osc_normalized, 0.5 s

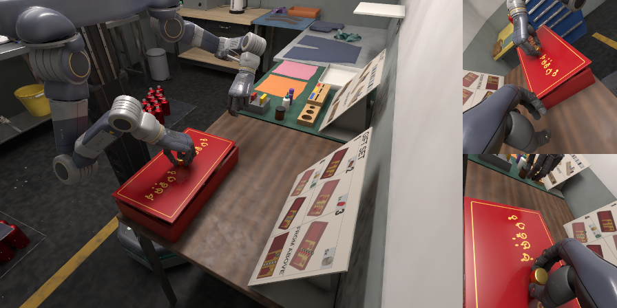R 359 -136 111, 0 -1 -100, 65 76 0, 15, tips 16 28 124, 24 59 126, 6 55 125, -10 43 56, -22 42 51. L 402 155 151, 0 0 -100, -7 100 0, 22, tips 15 -28 124, 24 -65 125, 7 -65 125, -10 -40 66, -22 -39 59. Base. Camera 759 -550 631, -35 66 -66, 88 47 0

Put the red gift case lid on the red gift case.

[0.000, 0.001, -0.035, 0.051, -0.015, -0.079, 1.00, 0.000, 0.000, 0.000, 0.004, -0.004, 0.002, 0.000, 0.000, 0.000, 0.000, 0.000, 0.000, 0.000, 0.000, 0.000, 0.000, 0.000, 0.000, 0.000, 0.000, 0.000, 0.53, 0.000, 0.000, 0.000, 0.000, 0.000, 0.000, 0.000, 0.000, 0.000, 0.000, 0.000, 0.000, 0.000, 0.000, 0.000, 0.000, 0.000, 0.000]
